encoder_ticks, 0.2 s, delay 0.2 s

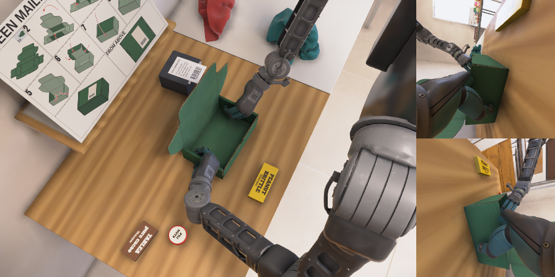R joints 57 36 -123 88 -73 -16 81, 423 -82 29, 63 13 -77, -21 98 0, 3, tips 20 35 124, 23 55 125, 4 52 123, -12 50 120. L joints -8 21 -18 81 91 -46 -148, 434 136 34, 67 -28 -69, 25 96 -14, 6, tips 20 -37 123, 21 -57 124, 4 -58 124, -13 -57 121. Torso joints 554. Base. Camera 161 483 1138, 23 -36 -91, -88 -47 -4
2697,2462,644,3052,1221,1871,2971,3,20,35,124,23,55,125,4,52,123,-12,50,120,1962,2285,1847,2972,3084,1529,366,6,20,-37,123,21,-57,124,4,-58,124,-13,-57,121,554,0,0,2048

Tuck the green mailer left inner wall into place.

2699,2465,644,3057,1225,1870,2965,0,20,67,109,20,38,117,5,47,120,-12,50,120,1959,2284,1850,2977,3078,1528,376,0,17,-50,118,20,-52,122,4,-56,123,-13,-55,120,552,0,0,2048
